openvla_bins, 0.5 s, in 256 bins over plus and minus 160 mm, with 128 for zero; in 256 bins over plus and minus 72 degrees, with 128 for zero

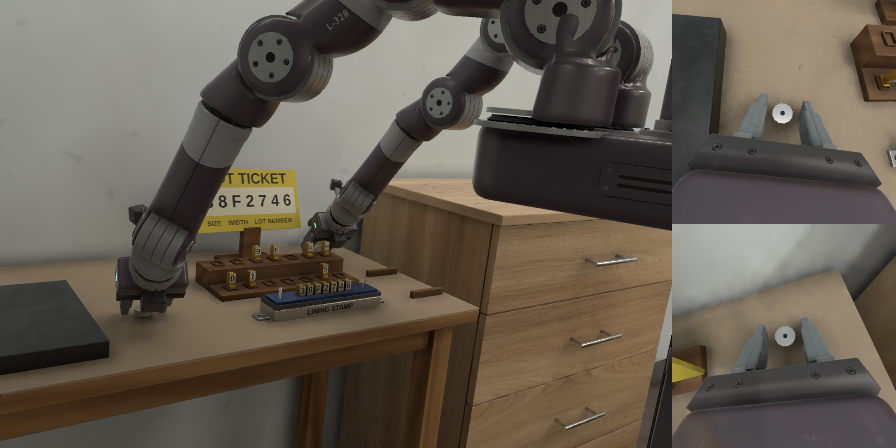R -46 52 1404, -40 48 78, 88 -2 47, 46. L -301 124 945, -37 48 80, 91 0 42, 45. Base. Camera 1147, 10 -97 -21

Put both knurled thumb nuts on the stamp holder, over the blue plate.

128 128 128 128 128 128 47 128 128 127 128 128 128 47 128 128 128
